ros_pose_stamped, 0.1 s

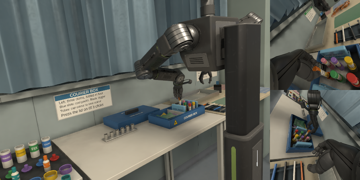R 301 -398 205, 0 1 -100, 70 72 0, 32, tips 13 17 105, 18 62 105, 4 62 105, -11 62 102, -23 63 92. L 386 -194 125, 3 -1 -100, -62 78 -3, 11, tips 12 -27 104, 18 -49 105, 3 -52 105, -10 -46 102, -23 -48 92. Base. Camera -464 921 473, 76 -63 -19, -65 -75 -10
right_pose: {position: {x: 0.3012, y: -0.3984, z: 0.2049}, orientation: {x: -0.375, y: -0.927, z: -0.002, w: 0.002}}
right_gripper: {position: 0.0322}
right_thumb: {thumb_x: 0.0127, thumb_y: 0.0168, thumb_z: 0.1045}
right_index: {index_x: 0.0177, index_y: 0.0616, index_z: 0.1052}
right_middle: {middle_x: 0.0035, middle_y: 0.0616, middle_z: 0.1053}
right_ring: {ring_x: -0.0108, ring_y: 0.0622, ring_z: 0.1024}
right_little: {little_x: -0.0234, little_y: 0.0632, little_z: 0.0916}
left_pose: {position: {x: 0.3859, y: -0.1942, z: 0.1248}, orientation: {x: -0.330, y: 0.944, z: -0.012, w: 0.013}}
left_gripper: {position: 0.0110}
left_thumb: {thumb_x: 0.0120, thumb_y: -0.0269, thumb_z: 0.1041}
left_index: {index_x: 0.0178, index_y: -0.0490, index_z: 0.1049}
left_middle: {middle_x: 0.0029, middle_y: -0.0518, middle_z: 0.1053}
left_ring: {ring_x: -0.0104, ring_y: -0.0455, ring_z: 0.1020}
left_little: {little_x: -0.0227, little_y: -0.0477, little_z: 0.0921}
base: {forward: 0.0000, left: 0.0000, turn_left: 0.000}

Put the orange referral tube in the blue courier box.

right_pose: {position: {x: 0.3012, y: -0.3982, z: 0.2049}, orientation: {x: -0.375, y: -0.927, z: -0.002, w: 0.002}}
right_gripper: {position: 0.0323}
right_thumb: {thumb_x: 0.0126, thumb_y: 0.0171, thumb_z: 0.1045}
right_index: {index_x: 0.0177, index_y: 0.0618, index_z: 0.1052}
right_middle: {middle_x: 0.0036, middle_y: 0.0615, middle_z: 0.1054}
right_little: {little_x: -0.0234, little_y: 0.0633, little_z: 0.0916}
left_pose: {position: {x: 0.3855, y: -0.1949, z: 0.1180}, orientation: {x: -0.330, y: 0.944, z: -0.012, w: 0.013}}
left_gripper: {position: 0.0000}
left_thumb: {thumb_x: 0.0126, thumb_y: -0.0381, thumb_z: 0.1009}
left_index: {index_x: 0.0173, index_y: -0.0432, index_z: 0.1029}
left_middle: {middle_x: 0.0035, middle_y: -0.0450, middle_z: 0.1025}
left_ring: {ring_x: -0.0104, ring_y: -0.0459, ring_z: 0.1020}
left_little: {little_x: -0.0228, little_y: -0.0483, little_z: 0.0921}
